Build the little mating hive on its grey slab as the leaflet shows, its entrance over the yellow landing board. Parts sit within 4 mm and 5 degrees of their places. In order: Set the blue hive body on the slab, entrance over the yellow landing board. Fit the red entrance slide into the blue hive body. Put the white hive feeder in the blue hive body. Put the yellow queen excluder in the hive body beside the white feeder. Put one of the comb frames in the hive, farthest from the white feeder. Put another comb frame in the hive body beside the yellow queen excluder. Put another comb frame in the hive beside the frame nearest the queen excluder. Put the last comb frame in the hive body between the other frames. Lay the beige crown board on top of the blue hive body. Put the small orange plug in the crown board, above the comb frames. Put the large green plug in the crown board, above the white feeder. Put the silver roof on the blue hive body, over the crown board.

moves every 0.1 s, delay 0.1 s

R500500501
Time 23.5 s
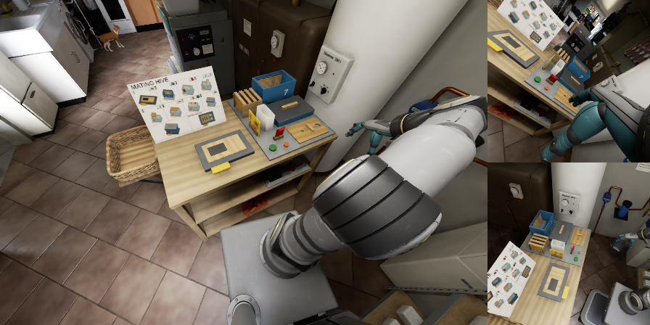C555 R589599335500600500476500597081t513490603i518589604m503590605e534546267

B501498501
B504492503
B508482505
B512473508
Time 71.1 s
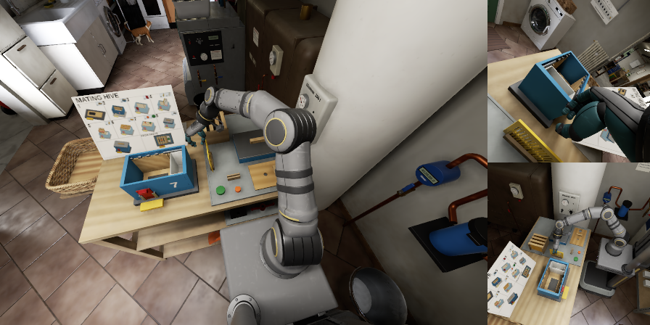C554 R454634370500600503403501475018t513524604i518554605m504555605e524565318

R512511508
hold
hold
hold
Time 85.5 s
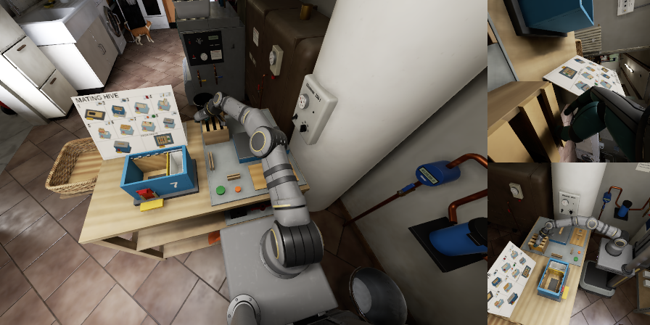C554 R445646416485582556403500475011t513522604i513555605m505536562e516593333

Rm500500501
hold
R500500500
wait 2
Rt500506500i499496500
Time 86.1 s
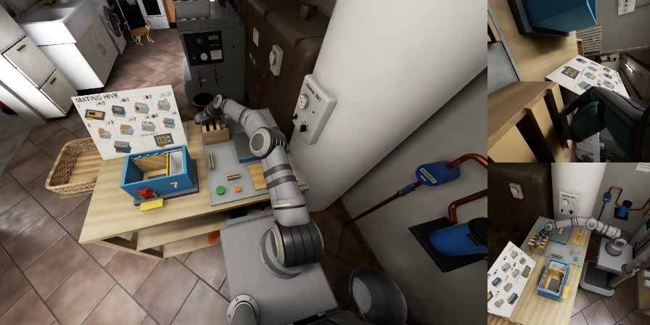C554 R445647416485582556403500475013t512521605i513557605m505536563e516594333

hold
Ri500495500
Rt500505500i500495500
Rt500502499i500498499
Rt501506498i501494498m500500498
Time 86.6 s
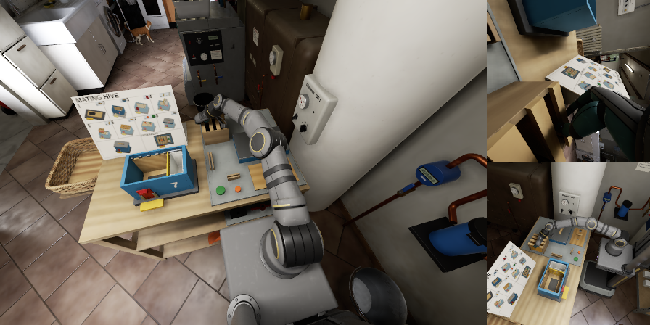C554 R445647416485582556403500475007t512526605i513554605m505537563e516594333

Rt501510497i501491497m500500497
Rt501511497i501490497
R501496500i502490497m500500497
R501492500m500500497
R501483500
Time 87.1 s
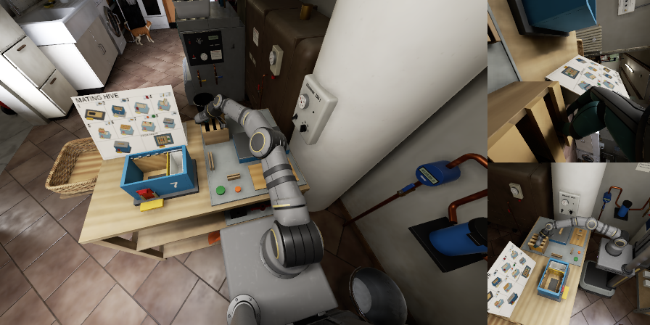C554 R445647416485582556403500475005t513527604i513553605m505537559e516594333

R500473500m500500497
R500463499
R500458499
R501454499m500500498
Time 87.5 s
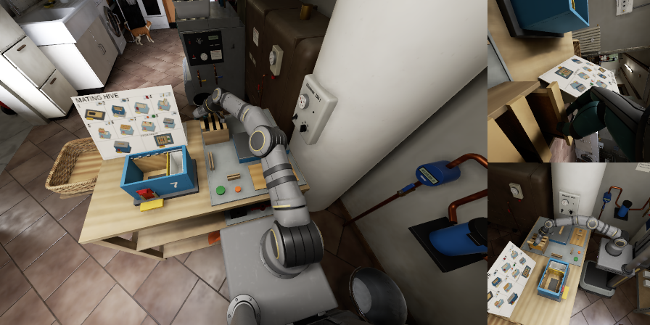C554 R444636416485582556403500475005t513527604i513553605m505537556e516590332

R501454500
R499454497
R494456491m500501498
R487460481
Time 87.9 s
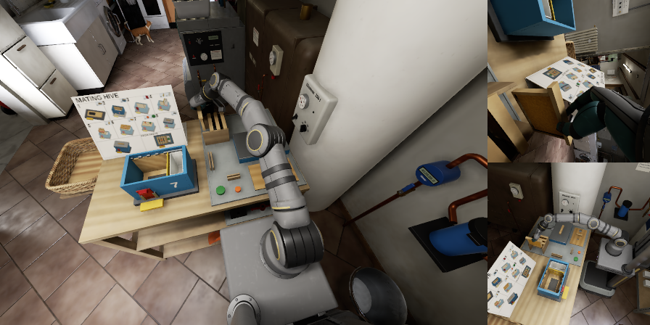C554 R444622415485582556403500475005t513527604i513553605m505537554e513587330

R480466470
R472473459
R467481451
R463487446
